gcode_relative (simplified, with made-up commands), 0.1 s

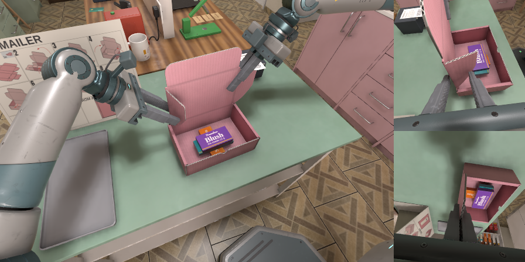R 615 -87 160, 11 56 -82, -98 19 0, 2. L 638 108 135, -13 -65 -75, -98 20 0, 44. Base. Camera 305 245 552, 48 -32 -82, -56 -83 0

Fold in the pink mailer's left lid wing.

T1 G91 G1 X0.0 Y-1.0 Z1.0 A0.0 B0.0 C0.0 S0.0
T2 G91 G1 X3.1 Y-3.2 Z-0.2 A0.0 B0.0 C0.0 S24.2
